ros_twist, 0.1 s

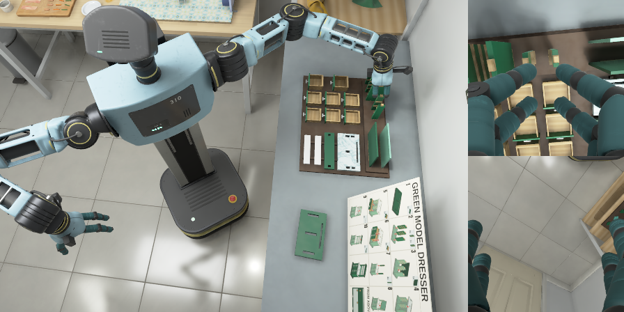R 315 -354 338, 0 0 -100, 0 100 0, 112, tips 19 -66 131, 19 66 131, -19 66 131, -19 -66 131. L 263 735 183, 16 19 -97, 77 -64 0, 16, tips 19 16 131, 19 -16 131, -19 -16 131, -19 16 131. Base. Camera 711 -11 1261, -40 13 -91, 45 89 -7

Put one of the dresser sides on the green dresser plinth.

right_twist: {linear: {x: 0.000, y: 0.000, z: 0.000}, angular: {x: 0.00, y: 0.00, z: 0.00}}
right_gripper: {position: 0.112}
right_thumb: {thumb_x: 0.000, thumb_y: 0.000, thumb_z: 0.000}
right_index: {index_x: 0.000, index_y: 0.000, index_z: 0.000}
right_middle: {middle_x: 0.000, middle_y: 0.000, middle_z: 0.000}
right_ring: {ring_x: 0.000, ring_y: 0.000, ring_z: 0.000}
left_twist: {linear: {x: -0.024, y: 0.082, z: -0.064}, angular: {x: 0.03, y: -0.05, z: 0.12}}
left_gripper: {position: 0.017}
left_thumb: {thumb_x: 0.000, thumb_y: 0.000, thumb_z: 0.000}
left_index: {index_x: 0.000, index_y: 0.000, index_z: 0.000}
left_middle: {middle_x: 0.000, middle_y: 0.000, middle_z: 0.000}
left_ring: {ring_x: 0.000, ring_y: 0.000, ring_z: 0.000}
cmd_vel: {linear: {x: 0.000, y: 0.000}, angular: {z: 0.00}}
